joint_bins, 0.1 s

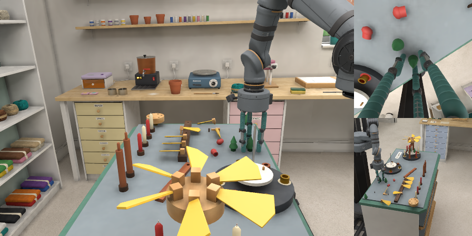R joints -30 62 48 113 -6 22 110, 488 -105 850, 0 0 -100, 53 -85 0, 43. Torso joints 810. Base. Camera 196 715 1256, 56 -76 -33, -81 -58 -4

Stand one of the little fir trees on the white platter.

128 128 128 128 128 128 128 47 128 128 128 128
